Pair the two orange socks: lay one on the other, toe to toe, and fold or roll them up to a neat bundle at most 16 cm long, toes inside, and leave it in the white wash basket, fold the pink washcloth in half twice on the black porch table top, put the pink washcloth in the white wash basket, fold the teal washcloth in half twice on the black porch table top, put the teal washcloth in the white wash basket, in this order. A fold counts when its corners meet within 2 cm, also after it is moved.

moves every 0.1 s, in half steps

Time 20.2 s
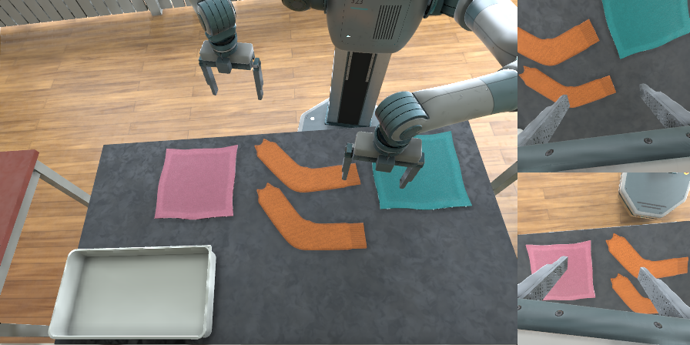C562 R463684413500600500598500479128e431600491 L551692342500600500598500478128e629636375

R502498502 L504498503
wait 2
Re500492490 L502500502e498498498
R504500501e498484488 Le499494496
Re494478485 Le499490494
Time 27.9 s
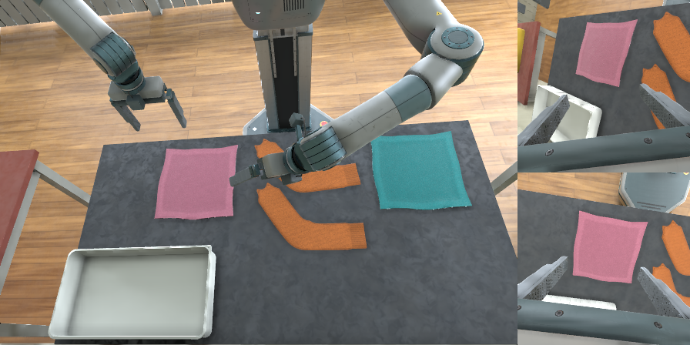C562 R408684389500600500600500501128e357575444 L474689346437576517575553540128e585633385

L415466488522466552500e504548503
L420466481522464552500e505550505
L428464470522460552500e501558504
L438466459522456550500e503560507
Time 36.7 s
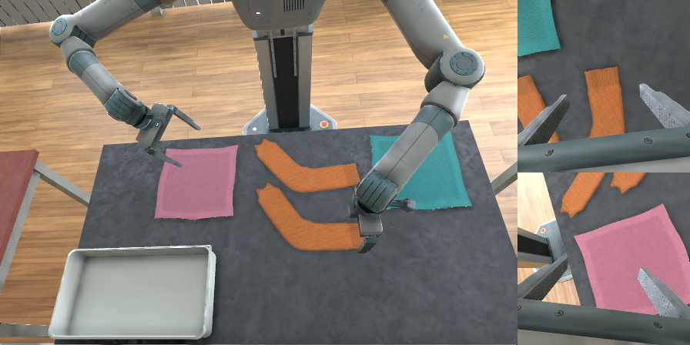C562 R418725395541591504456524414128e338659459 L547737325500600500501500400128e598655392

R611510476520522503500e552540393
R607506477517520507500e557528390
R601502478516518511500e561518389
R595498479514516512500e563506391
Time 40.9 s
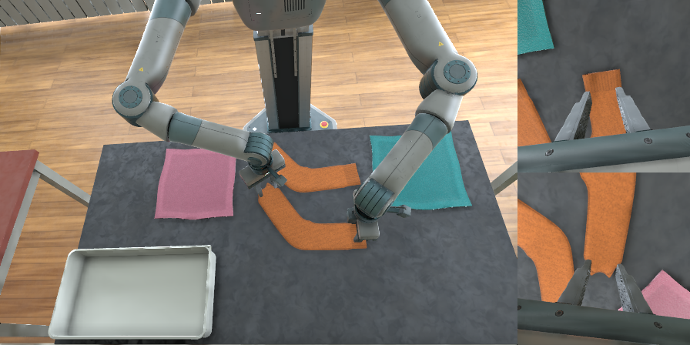C562 R479746362499600501415500447045e402657390 L547747325500600501501501400045e596660393

L498500502
hold
hold
hold
hold
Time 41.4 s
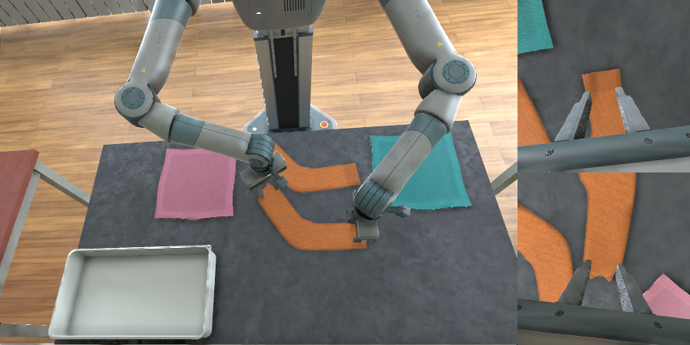C562 R480747361500600500415500447045e403658390 L547747325500600500501500400045e596660393

R500524502500498500500 L501524504
R497548504 L501548506
R497564504e513532504 L501564506498500498500
R497560504 L499562504
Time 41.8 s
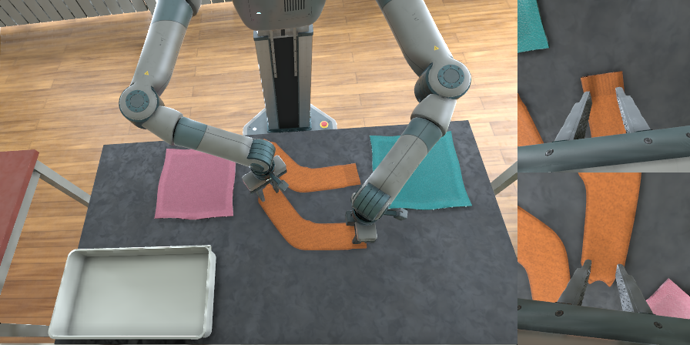C562 R480755361500600500416500446045e404661391 L547755326500600500501500400045e594664393

R500552502 L500552502
R500542502 L499542504
R500526502 L499526504
L499512504
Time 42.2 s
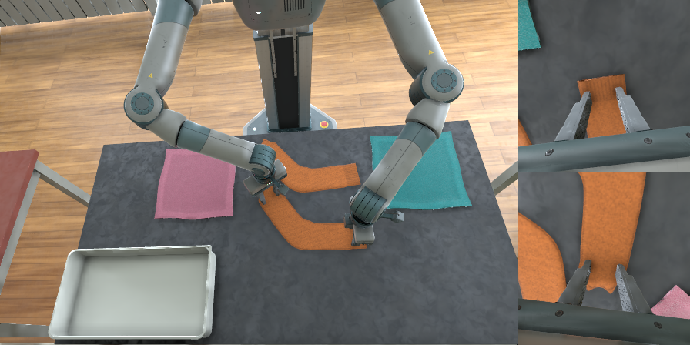C562 R480760361500600500416500446045e405665391 L547760326501600499501499400045e592668394

hold
hold
R497510504500500500492 L499510504500500500492
R497506504 L499506504
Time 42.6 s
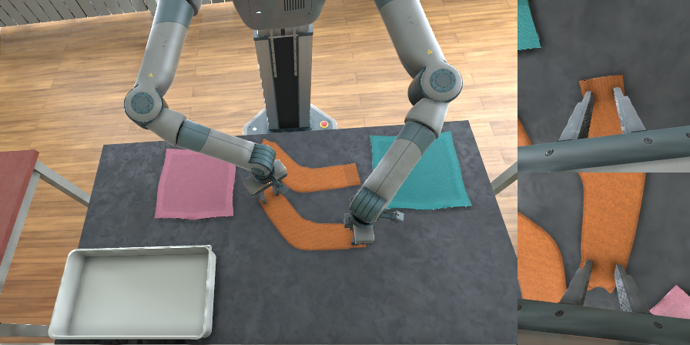C562 R480760361500600500416500446037e405665391 L547760326501600500501500400037e591668394

R497506504500500500492 L500506502500498500492
R498506502500500500492
R498506502500500500492 L502506502500500500492
R499506504500500500492 Le494498497
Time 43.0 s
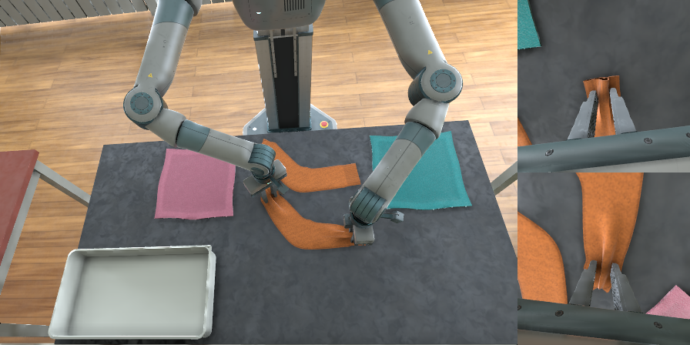C562 R480760361500600499416500446022e405665391 L547760326501600500501500400023e591668394

R499506504500500500492 L501506504500500500492
R499506504502500500492
R497506504502500500492 L501506504500500500493
R497506504502500500494
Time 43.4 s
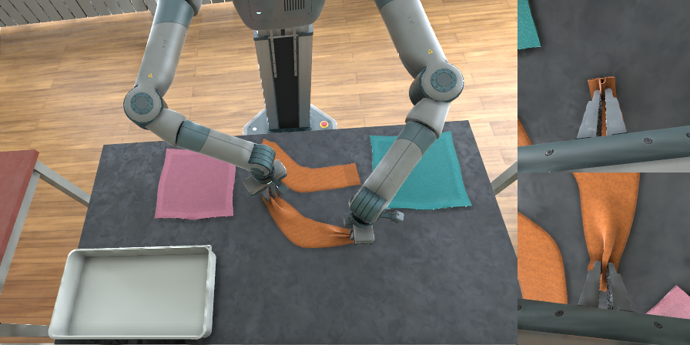C562 R480760361500600500416500446009e405665391 L547760326500600500501500400007e592667394

R497506504500500500495 L502506502500500500497
hold
R499506504500500502497
hold
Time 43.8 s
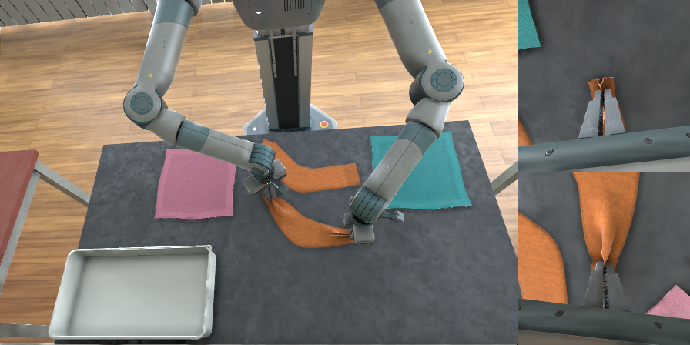C562 R480760361500600500416500446004e405665391 L547760326500600500501500400005e592667394

L502506502500500500497
hold
hold
R498468512 L502468512
R498432522 L502432525
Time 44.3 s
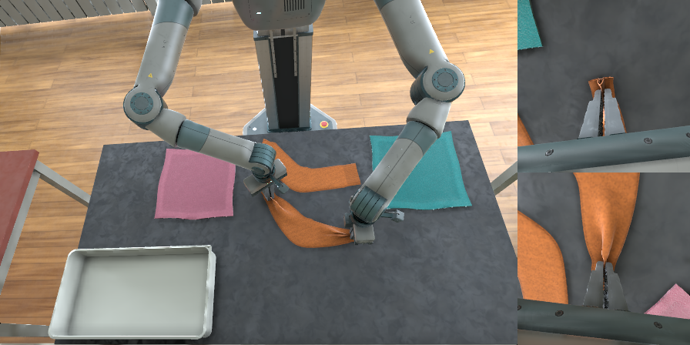C562 R480759362499600500416499446004e405664391 L547760326500600500501500400004e592667394

R497396530 L502396537
R497386540500498500500 L504384549
R495396556500496500500 L505394570502496500500e562446514
R490416569502490500500 L505414590502492500500
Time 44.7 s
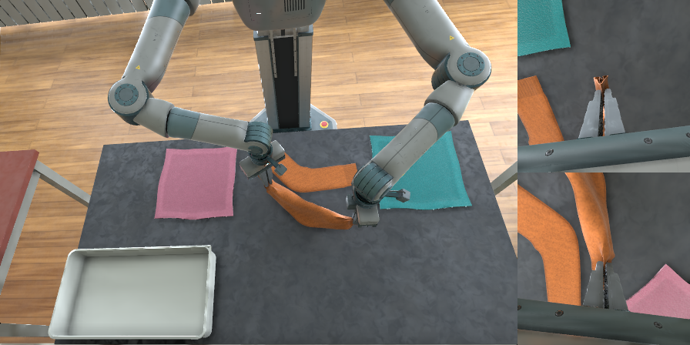C562 R479741369500600499417499445004e400656390 L547741334500600499502499400004e603659396

R488446583502486500500 L506446610502486500500
R489474591502484500500e474488508 L508474623502484500500
R490502594502486500500e482506509 L508502623502486500500
R493524592e490520509 L507524615502490500500
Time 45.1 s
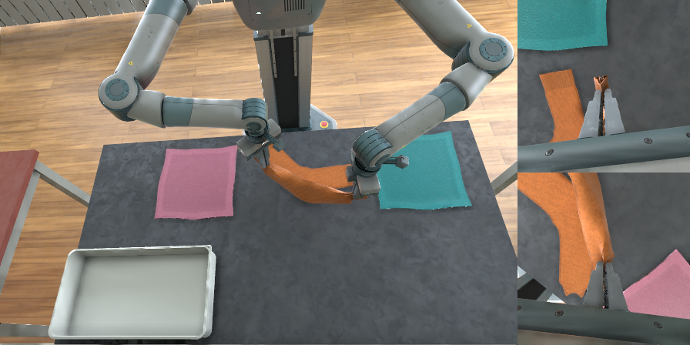C562 R478737383500600499421500438004e395652392 L549737353500600498510498401004e616656402

R494544586502494500500 L503542602
R497556581 L501556589
R497564577 L501562579
R500566575 L502568575
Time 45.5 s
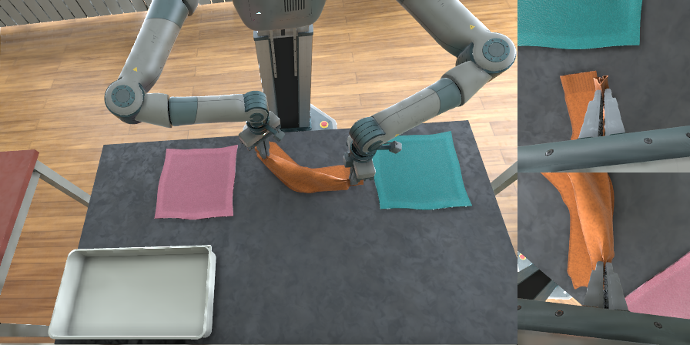C562 R477746396500600500422500437004e394659394 L549746368500600499512499401004e622661408

R500568573 L502568573
R501568569 L501568569
R501560555 L499558557
R500548538e506534511 L500546538
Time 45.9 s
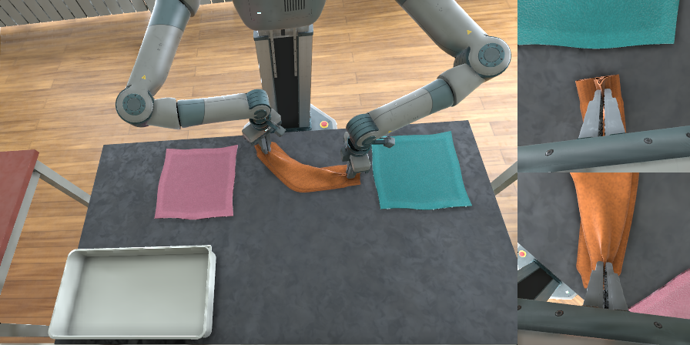C562 R477756406500600500423500437004e395669397 L549756378500600499512499401004e624668413

R499528520 L499528520
hold
L499504504
hold
hold
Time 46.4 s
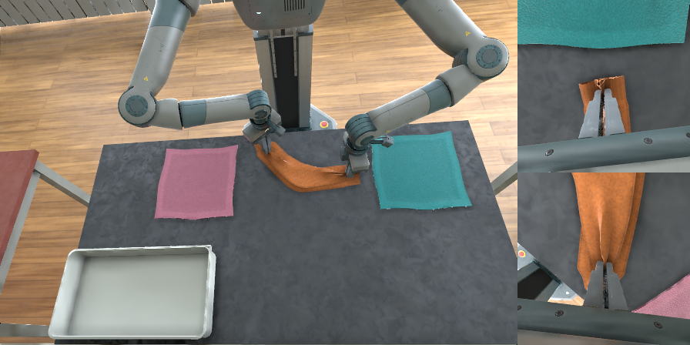C562 R477759408500600500422500437004e396671397 L549759380500600499512499401004e624669414

R500502502500500500540 L500504502502500500540
R500500502500500500540 L500502502502500500540
R500500502500500500533 L500502502502500500540
hold
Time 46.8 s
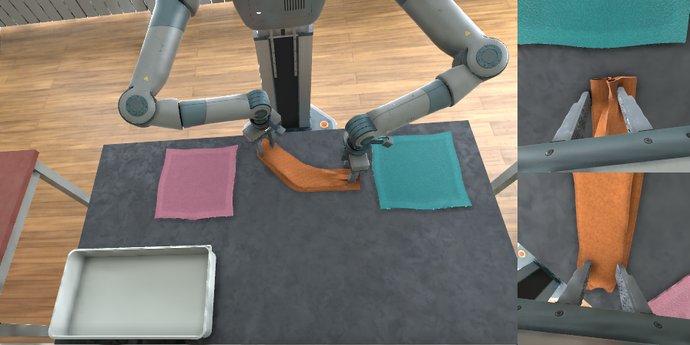C562 R477759408500600500422500437045e396672397 L549759380500600500512500401049e624669414

hold
hold
R500482500 L502482500
R502448498 L504448503
R508426489500506500500 L513420504e521452497
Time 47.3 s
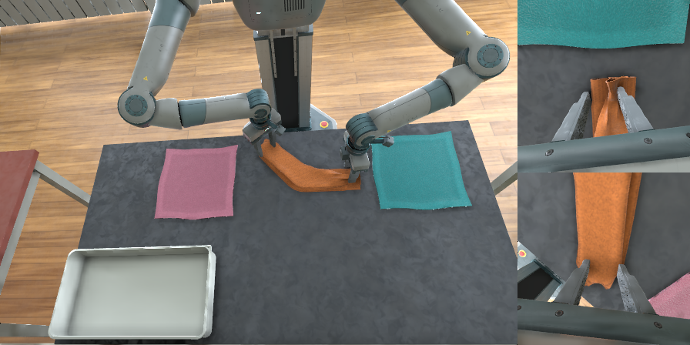C562 R477758408500600500422500437050e396670397 L549758380500600500512500401049e625668414

R517428481500514500500 L529410509
R525448474500526500500 L546418514
R529466470500536500500 L560430516
R530476466500544500500 L570436518
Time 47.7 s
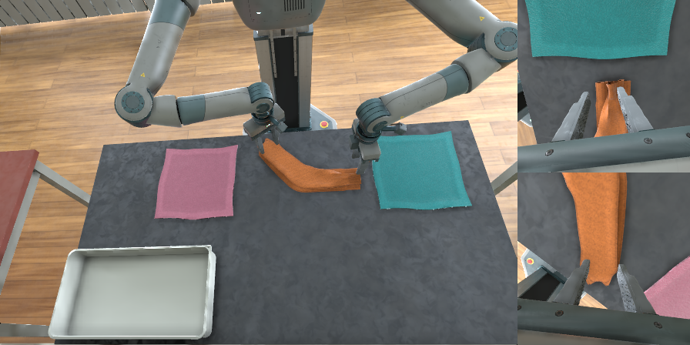C562 R480748405500600500417500444050e398666394 L555745381500600500512500401049e632659417

R531484463500548500500e528498488 L576440519
R535486461500548500500 L582440522
R537488458500548500500 L584440522500500498500
R538488456498548500500 L584440522
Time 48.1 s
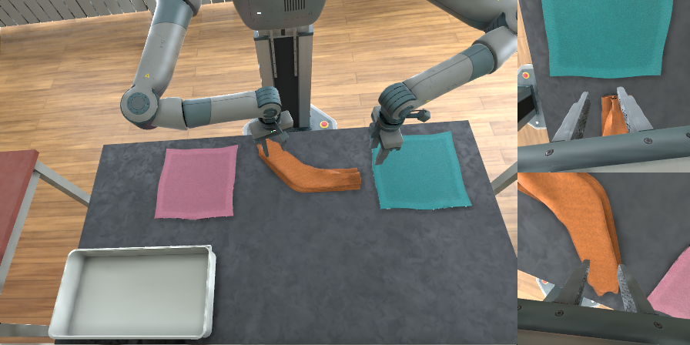C562 R487745397500600500404500472050e403666392 L569733384500600500512500401049e642652426

R538488456498548500500 L584442522
R538488456498548500500 L582442522
R538488456500548500500 L582440520
R537488458500548500500 L582440520
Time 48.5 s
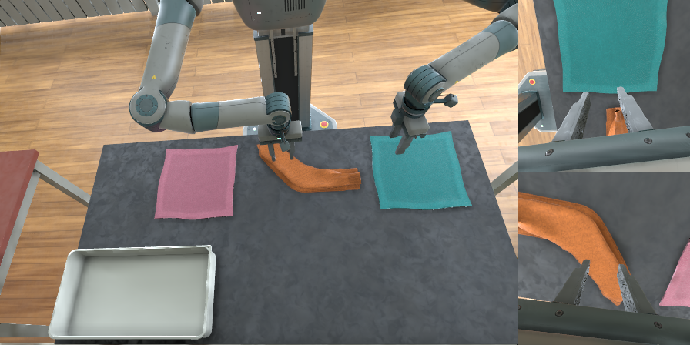C562 R493743390500600500400500499050e409667391 L583724388500600500512500401049e651645438

R537488458500548500500 L582440522
R538488456498548500500 L582440522
R538488456498548500500 L582440522
R530490464498540500500 L568450517
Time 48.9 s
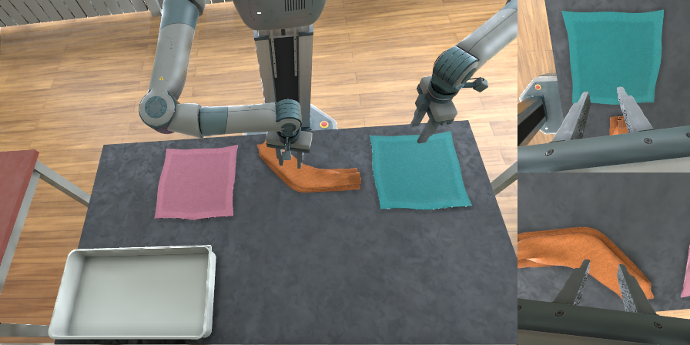C562 R500741382500600500404500527050e416668389 L597714391500600500512500401049e657640451

R518494479 L543468511
hold
hold
hold
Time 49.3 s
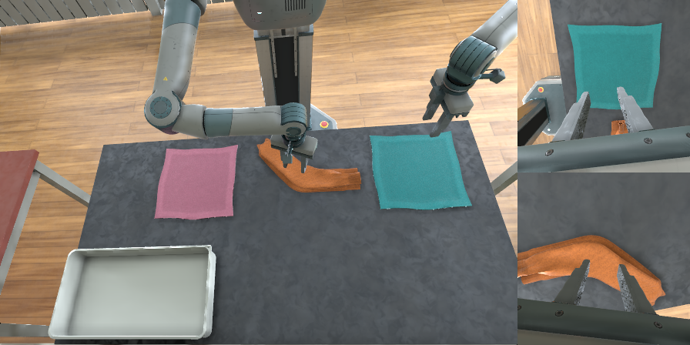C562 R502741379500600500407500537050e418668389 L603711392500600500512500401049e659638455

hold
R500498502500502500500
hold
hold
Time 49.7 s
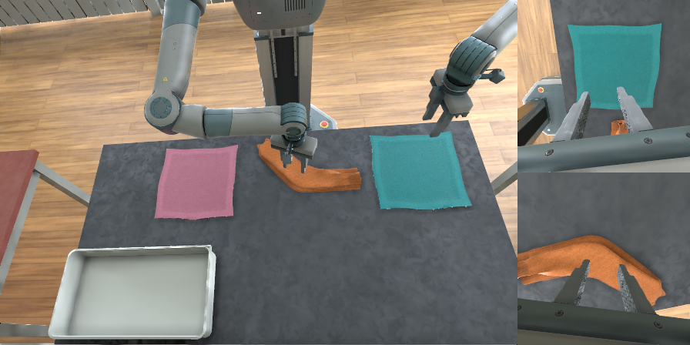C562 R503741379500600500407500538050e418668389 L603711392500600500512500401049e659638455

L495498503
hold
hold
hold
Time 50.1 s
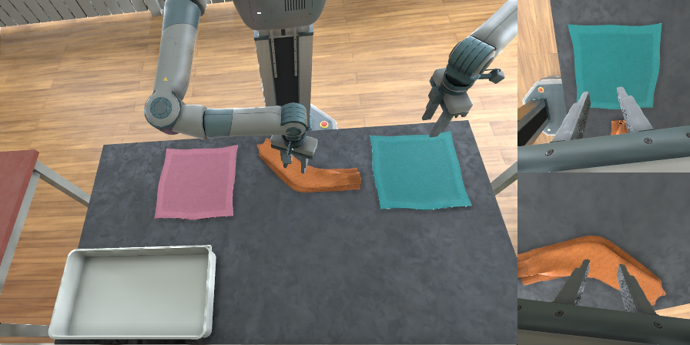C562 R503741379500600500407500538050e418668389 L603711392501600500512500401049e659638455

hold
R497522504500502500540
R497546504500506500500
R497568504500510498500
R499572504498512498500
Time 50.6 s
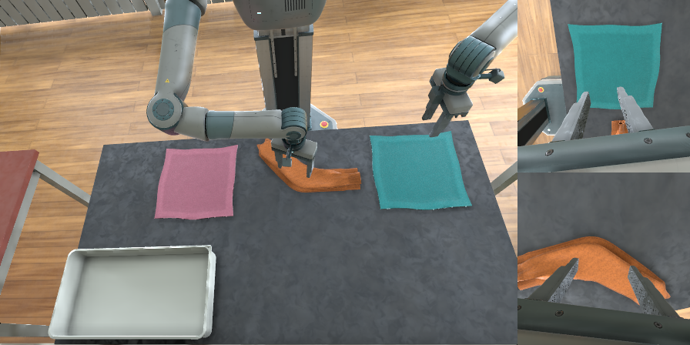C562 R502747379500600500408500540090e419672390 L603711392500600500512500401049e659638455

R497566504e506534513
R499556504498506500500 L498496502
R498546502
R500538502500502500500
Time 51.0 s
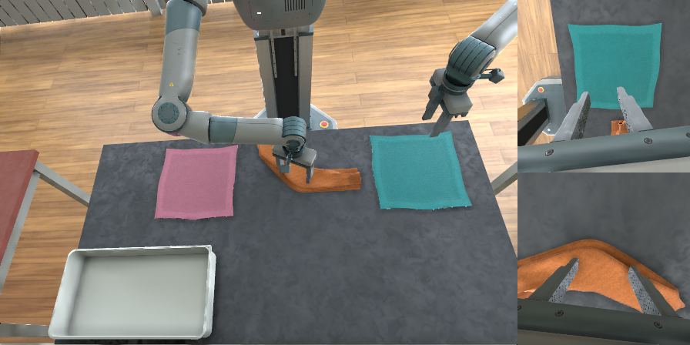C562 R503757379500600500410500544090e419677392 L603711392501600500512500401049e659638455

R498526502 L498498502
hold
hold
hold
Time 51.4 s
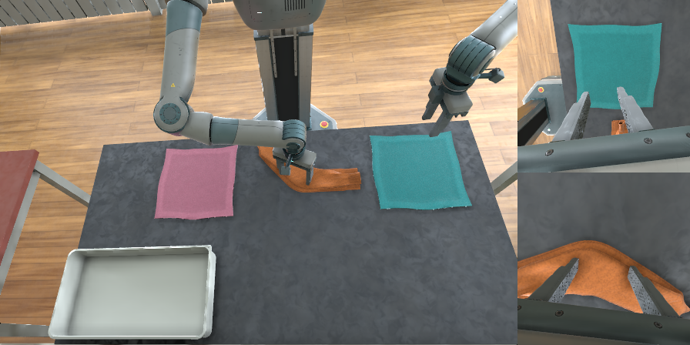C562 R503759379500600500410500544090e419678393 L602710392501600500512500401049e659638455

hold
R498506502500500500492
hold
R497506504500500500492
hold
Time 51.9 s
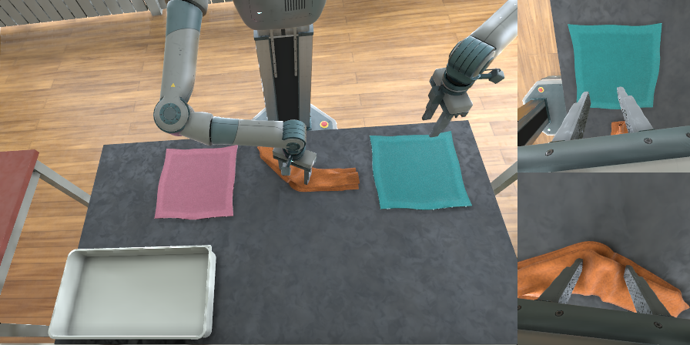C562 R503759379500600500410500544075e419678393 L603711392500600500512500401049e659638455

R497506504500500500492
hold
R497506504500500500492
hold
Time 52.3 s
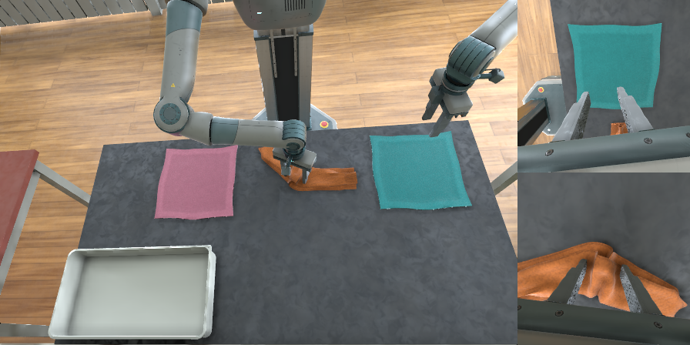C562 R503759379500600500410501544061e419679393 L603711392500600500512500401049e659638455

R497506504500500500492
hold
R496506501500500500492
hold
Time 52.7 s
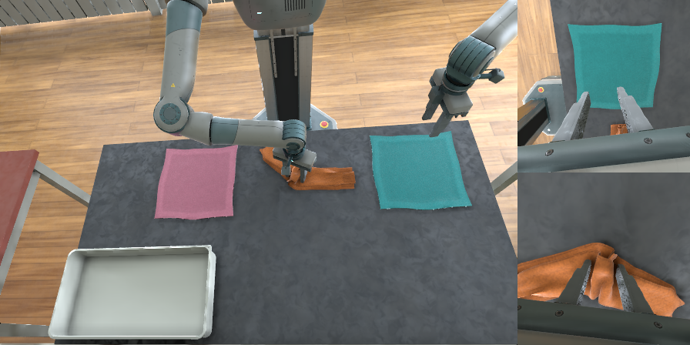C562 R503759379501600500410501544046e419679393 L603711392500600500512500401049e659638455

R495506503500500500492
hold
R497506504500500500492
hold
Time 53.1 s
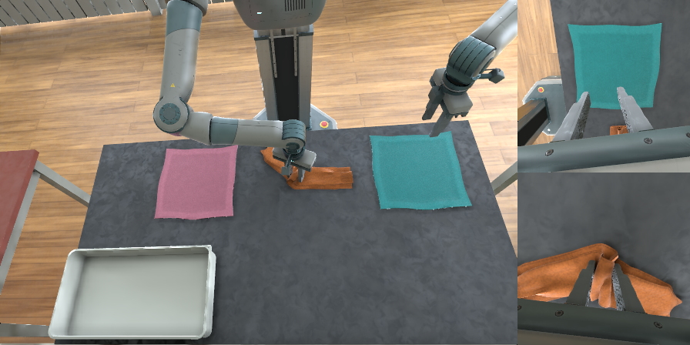C562 R503759379501600500410501544031e419679393 L603711392500600500512500401049e659638455

R498506502500500502492
hold
R495506503500500502492
hold
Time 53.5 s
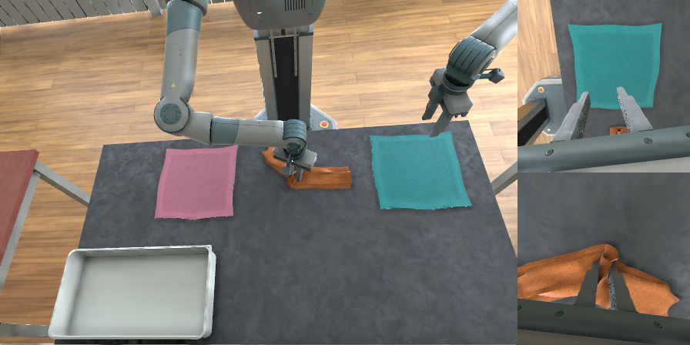C562 R503759379500600499410500544017e420678393 L603711392500600500512500401049e659638455

R495506503500500500493
hold
R495506503502500500495
hold
